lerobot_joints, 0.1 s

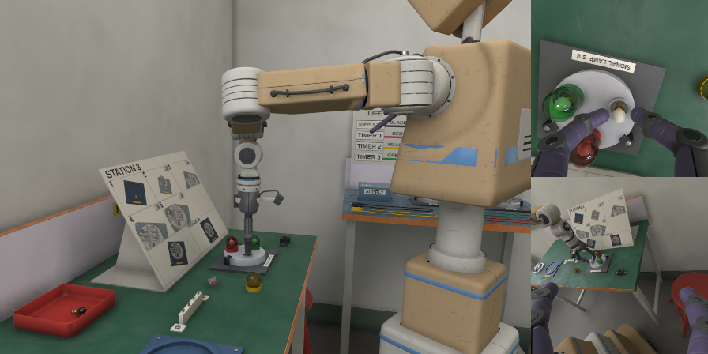R joints 48 74 -14 137 -59 19 -142, 349 -200 366, 38 78 -50, 67 -60 -44, 126, tips 0 -74 146, 0 74 147. L joints 87 47 -104 96 -73 -5 97, 384 345 54, 0 0 -100, -75 66 0, 22, tips 0 20 146, 0 -19 147. Torso joints 530. Base. Camera -321 958 395, 71 -68 -17, -69 -73 1
{"right_j1.pos": 47.7, "right_j2.pos": 73.6, "right_j3.pos": -13.6, "right_j4.pos": 137.2, "right_j5.pos": -59.3, "right_j6.pos": 18.8, "right_j7.pos": -141.7, "right_grip.pos": 100, "right_thumb_x.pos": 0.0, "right_thumb_y.pos": -74.4, "right_thumb_z.pos": 146.1, "right_index_x.pos": 0.0, "right_index_y.pos": 73.6, "right_index_z.pos": 146.7, "left_j1.pos": 86.8, "left_j2.pos": 47.1, "left_j3.pos": -104.4, "left_j4.pos": 95.8, "left_j5.pos": -72.8, "left_j6.pos": -4.8, "left_j7.pos": 97.3, "left_grip.pos": 17, "left_thumb_x.pos": 0.0, "left_thumb_y.pos": 19.8, "left_thumb_z.pos": 145.6, "left_index_x.pos": 0.0, "left_index_y.pos": -18.7, "left_index_z.pos": 146.6, "t1.pos": 530.4, "forward.pos": 0.0, "left.pos": 0.0, "turn_left.pos": 0.0}

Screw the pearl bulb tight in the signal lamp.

{"right_j1.pos": 47.6, "right_j2.pos": 73.7, "right_j3.pos": -13.5, "right_j4.pos": 137.3, "right_j5.pos": -59.2, "right_j6.pos": 18.7, "right_j7.pos": -141.8, "right_grip.pos": 100, "right_thumb_x.pos": 0.0, "right_thumb_y.pos": -74.4, "right_thumb_z.pos": 146.1, "right_index_x.pos": 0.0, "right_index_y.pos": 73.6, "right_index_z.pos": 146.8, "left_j1.pos": 85.8, "left_j2.pos": 47.0, "left_j3.pos": -103.0, "left_j4.pos": 95.2, "left_j5.pos": -73.7, "left_j6.pos": -5.1, "left_j7.pos": 117.6, "left_grip.pos": 11, "left_thumb_x.pos": 0.0, "left_thumb_y.pos": 15.8, "left_thumb_z.pos": 145.6, "left_index_x.pos": 0.0, "left_index_y.pos": -13.7, "left_index_z.pos": 146.6, "t1.pos": 531.0, "forward.pos": 0.0, "left.pos": 0.0, "turn_left.pos": 0.0}
